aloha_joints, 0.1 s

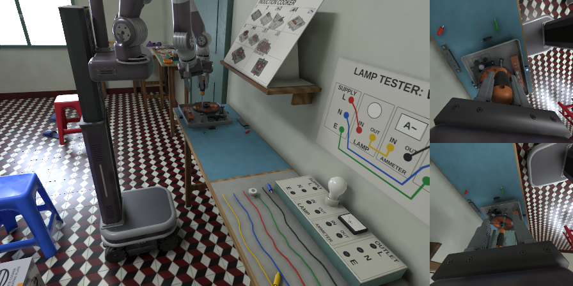R joints 31 12 29 136 96 26 152, 311 -227 269, 30 33 -90, -95 18 -25, 48. L joints -34 32 32 86 0 29 96, 397 -39 215, 0 0 -100, -88 47 0, 33. Torso joints 885. Base. Camera 40 -1300 603, 29 82 -49, 95 -31 5
[-0.593, 0.564, 0.567, 1.500, 0.000, 0.512, 1.678, 0.35, 0.538, 0.212, 0.514, 2.366, 1.678, 0.450, 2.648, 0.51, 0.885, 0.000, 0.000, 0.000]

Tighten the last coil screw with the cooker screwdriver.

[-0.592, 0.571, 0.567, 1.494, 0.001, 0.513, 2.046, 0.24, 0.538, 0.212, 0.514, 2.366, 1.678, 0.450, 2.647, 0.51, 0.885, 0.000, 0.000, 0.000]
